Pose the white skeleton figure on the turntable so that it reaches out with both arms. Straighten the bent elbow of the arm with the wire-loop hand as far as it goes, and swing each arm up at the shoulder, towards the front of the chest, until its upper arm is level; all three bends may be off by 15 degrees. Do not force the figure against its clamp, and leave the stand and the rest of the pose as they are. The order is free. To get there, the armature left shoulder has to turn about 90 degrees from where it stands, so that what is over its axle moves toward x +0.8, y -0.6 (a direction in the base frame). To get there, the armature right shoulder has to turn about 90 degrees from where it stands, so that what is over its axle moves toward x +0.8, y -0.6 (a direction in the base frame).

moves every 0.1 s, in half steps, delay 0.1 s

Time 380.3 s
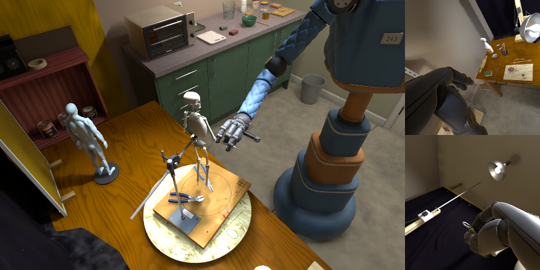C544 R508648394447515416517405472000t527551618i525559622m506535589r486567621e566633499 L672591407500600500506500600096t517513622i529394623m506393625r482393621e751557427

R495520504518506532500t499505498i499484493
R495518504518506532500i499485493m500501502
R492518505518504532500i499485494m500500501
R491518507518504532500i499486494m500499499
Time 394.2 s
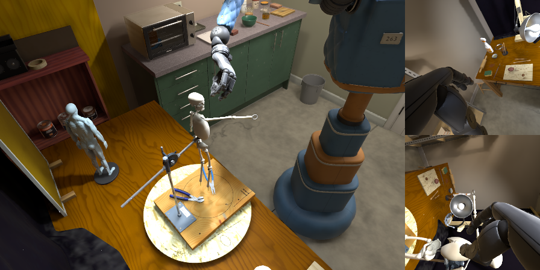C544 R500627439449566444565487425006t523527624i525567625m506534590r486567621e541556536 L672592407500600500506500600096t517513622i529394623m506393625r482393621e751557427

R474544517492486533500
R475540511491486532500
R475538506492486530500
R476536505492486530500
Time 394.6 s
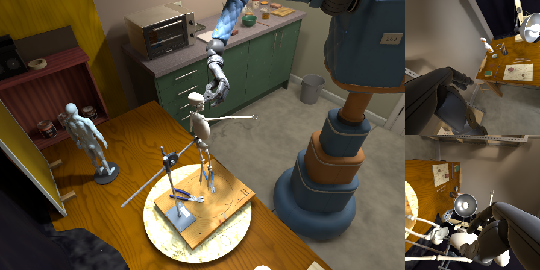C544 R493637441442549434575499433006t523527624i525567625m506534590r486567621e539566535 L672592407500600500506500600096t517513622i529394623m506393625r482393621e751557427

R477532503491486532500
R477530500491486532500
R478530498492486530500
R483524497493488528500
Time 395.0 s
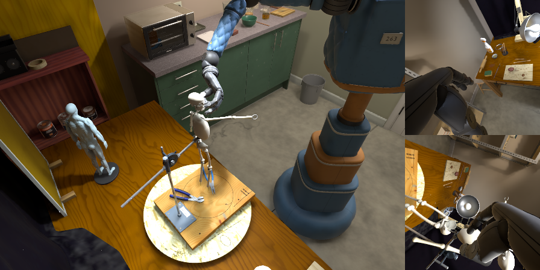C544 R487644440441530425580512442006t523527624i525567625m506534590r486567621e537574527 L672592407500600500506500600096t517513622i529394623m506393625r482393621e751557427

R486518496495490525500
R489512498496494519500
R493508500496496511500
R498504503499498506500
